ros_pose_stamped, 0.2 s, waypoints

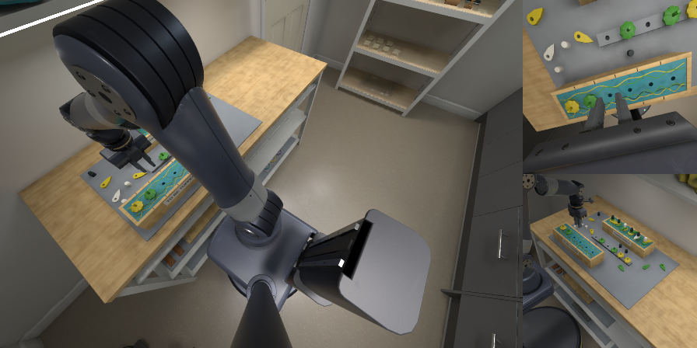R 467 75 171, 0 1 -100, 0 -100 -1, 22. Base. Camera -23 101 674, 27 -39 -88, -82 -57 0
pose: {position: {x: 0.4666, y: 0.0749, z: 0.1708}, orientation: {x: -1.000, y: 0.001, z: 0.001, w: 0.005}}
gripper: {position: 0.0219}
base: {forward: 0.0000, left: 0.0000, turn_left: 0.000}

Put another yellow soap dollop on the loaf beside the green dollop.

pose: {position: {x: 0.4937, y: 0.0148, z: 0.1634}, orientation: {x: -1.000, y: 0.001, z: 0.001, w: 0.002}}
base: {forward: -0.0001, left: 0.0000, turn_left: 0.000}
